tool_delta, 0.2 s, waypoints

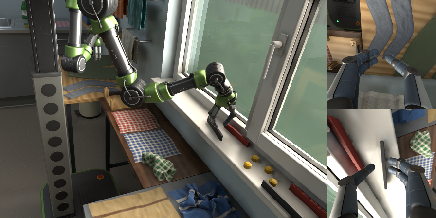R 307 563 948, 0 100 -1, -98 0 -20, 29, tips 0 -24 145, 12 22 147, -12 22 146. L -396 579 1697, 0 100 0, -42 0 91, 16, tips 0 18 146, 12 -15 146, -12 -15 146. Base. Camera 822, 5 48 88, 99 -10 0

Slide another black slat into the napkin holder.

R473506513499499500501t500499500i500501500m500500501 L500500500500500500499t500500499i500500500m500500500 B500500500
